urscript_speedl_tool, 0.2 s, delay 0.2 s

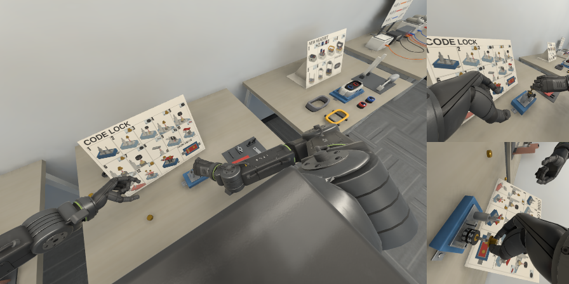R -50 578 283, -9 66 74, -99 0 -13, 3, tips 13 29 104, 13 50 105, 6 38 52, -9 36 47, -18 35 42. L -253 495 151, 75 64 15, 20 0 -98, 24, tips 13 -14 104, 13 -65 105, 5 -36 62, -8 -34 55, -18 -34 49. Base. Camera 688, 0 82 57, 100 0 0

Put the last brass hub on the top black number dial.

speedl(in_tool([0.011, -0.001, 0.007, 0.00, 0.00, 0.00]), a=5) # right
rq_move(255) # right
set_thumb([0.000, 0.000, 0.000]) # right
set_index([0.000, 0.000, 0.000]) # right
set_middle([0.000, 0.000, 0.000]) # right
set_ring([0.000, 0.000, 0.000]) # right
set_little([0.000, 0.000, 0.000]) # right
speedl(in_tool([0.000, 0.000, 0.000, 0.00, 0.00, 0.00]), a=5) # left
rq_move(178) # left
set_thumb([0.000, 0.000, 0.000]) # left
set_index([0.000, 0.000, 0.000]) # left
set_middle([0.000, 0.000, 0.000]) # left
set_ring([0.000, 0.000, 0.000]) # left
set_little([0.000, 0.000, 0.000]) # left
set_base([0.000, 0.000, 0.00])
